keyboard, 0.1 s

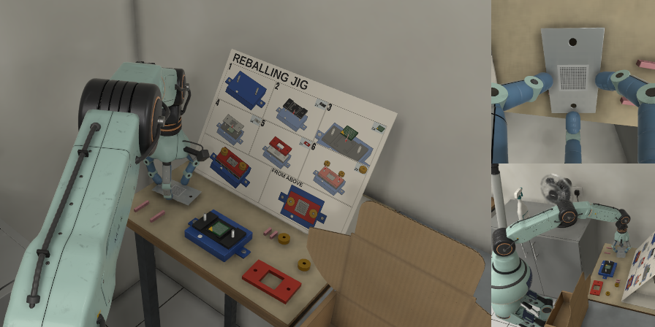R -141 786 979, 0 100 0, -87 0 -50, 52, tips 0 -33 146, 30 18 146, -30 17 146. Camera 1608, 2 59 80, 100 -4 0

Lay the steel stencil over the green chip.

> d2 r5 s2 x15
